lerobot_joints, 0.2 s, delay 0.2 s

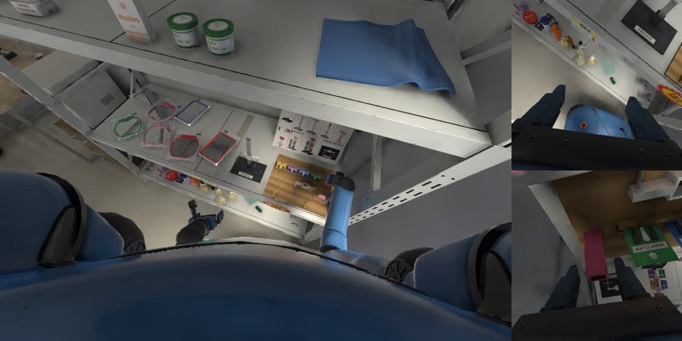R joints 19 1 86 3 -52 -5, 549 -367 870, 57 -15 -81, 26 96 0, 55. L joints 4 -49 135 0 -54 -171, 263 228 948, 53 4 -85, 20 -98 8, 94. Torso joints 801. Base. Camera 96 7 1708, 48 5 -88, 11 -99 0
{"right_j1.pos": 19.0, "right_j2.pos": 1.5, "right_j3.pos": 85.9, "right_j4.pos": 3.0, "right_j5.pos": -51.6, "right_j6.pos": -4.8, "right_grip.pos": 59, "left_j1.pos": 3.7, "left_j2.pos": -48.8, "left_j3.pos": 134.6, "left_j4.pos": -0.3, "left_j5.pos": -54.0, "left_j6.pos": -171.0, "left_grip.pos": 100, "t1.pos": 800.9, "forward.pos": 0.0, "left.pos": 0.0, "turn_left.pos": 0.0}

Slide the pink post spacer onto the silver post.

{"right_j1.pos": 18.8, "right_j2.pos": 1.4, "right_j3.pos": 85.6, "right_j4.pos": 2.4, "right_j5.pos": -51.0, "right_j6.pos": -4.6, "right_grip.pos": 16, "left_j1.pos": 3.7, "left_j2.pos": -48.8, "left_j3.pos": 134.6, "left_j4.pos": -0.3, "left_j5.pos": -54.0, "left_j6.pos": -171.0, "left_grip.pos": 100, "t1.pos": 800.9, "forward.pos": -0.1, "left.pos": 0.1, "turn_left.pos": 0.0}
